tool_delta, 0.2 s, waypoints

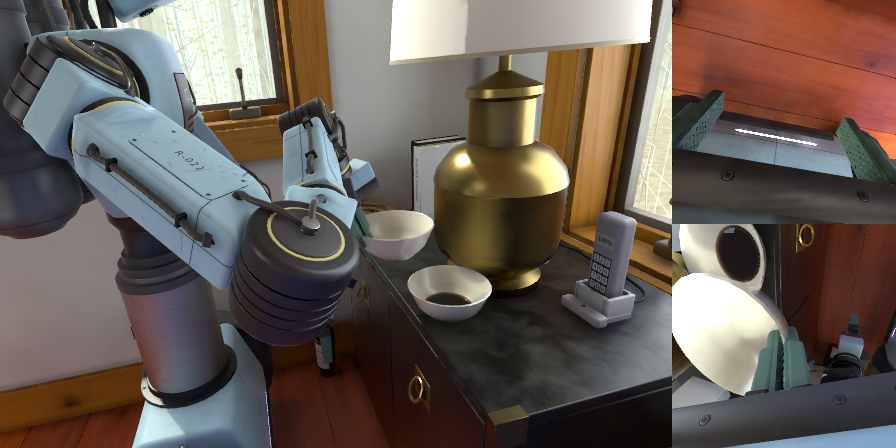R 24 273 625, 34 93 16, -83 37 -41, 3. L -82 592 774, 0 100 0, 23 0 -97, 110. Camera 955, -3 36 93, 100 8 0

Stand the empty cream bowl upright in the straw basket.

R460492503500493482497 L500500500
